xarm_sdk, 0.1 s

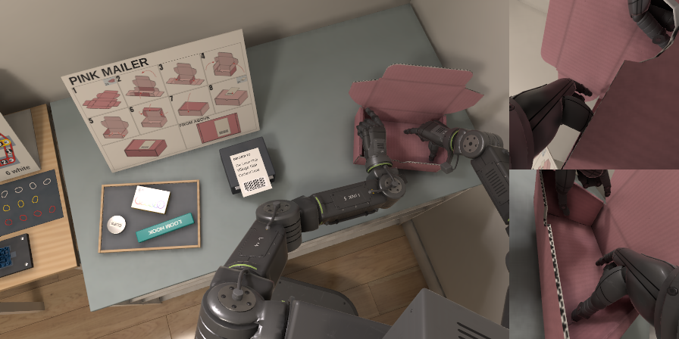R 624 -152 810, 0 0 -100, 62 79 0, 62, tips 14 -11 103, 14 89 104, 5 37 62, -9 33 56, -18 33 50. L 607 15 861, 56 47 -68, -77 -3 -64, 56, tips 39 5 100, 13 -89 103, 5 -36 63, -8 -33 55, -18 -33 50. Base. Camera 110 186 1888, 29 7 -95, 26 -97 0
right.set_servo_cartesian([624.2, -152.4, 810.4, 179.8, -0.2, 141.9])
right.set_gripper_position(650)
right.move_thumb(13.8, -11.4, 102.6)
right.move_index(13.8, 89.1, 103.8)
right.move_middle(5.2, 36.5, 62.4)
right.move_ring(-8.6, 33.4, 55.8)
right.move_little(-18.0, 33.0, 50.2)
left.set_servo_cartesian([607.3, 14.7, 861.0, -136.7, 20.3, -69.9])
left.set_gripper_position(588)
left.move_thumb(38.6, 5.4, 100.4)
left.move_index(13.2, -89.3, 103.5)
left.move_middle(5.0, -36.5, 62.8)
left.move_ring(-8.4, -33.4, 55.1)
left.move_little(-18.3, -32.9, 49.8)
base.move(0.0, 0.0, 0.0)

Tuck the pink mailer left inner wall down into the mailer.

right.set_servo_cartesian([620.0, -155.4, 792.8, 180.0, -0.1, 143.1])
right.set_gripper_position(493)
right.move_thumb(3.7, -4.5, 102.7)
right.move_index(17.5, 75.0, 106.6)
right.move_middle(5.2, 36.5, 62.5)
right.move_ring(-8.2, 34.1, 55.7)
right.move_little(-18.0, 32.5, 50.0)
left.set_servo_cartesian([610.4, 24.3, 856.9, -138.2, 22.0, -70.9])
left.move_thumb(11.8, 5.3, 103.0)
left.move_middle(5.1, -36.5, 62.8)
left.move_ring(-8.4, -33.5, 55.0)
left.move_little(-18.1, -32.9, 49.7)
base.move(-0.1, 0.1, 0.0)
